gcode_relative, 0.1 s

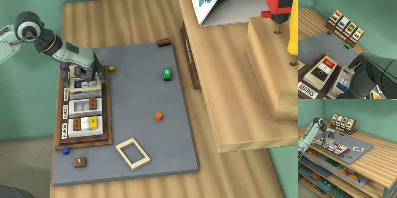R 519 17 85, 0 0 -100, 98 -17 0, 64, tips 20 2 149, 19 116 151, 8 54 77, -13 51 67. Camera 460 -1171 1071, 16 72 -68, 96 -26 -5

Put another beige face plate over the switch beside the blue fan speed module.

G91 G1 X-0.9 Y-0.1 Z-0.9 A-0.4 B-0.1 C-0.1 S49.0
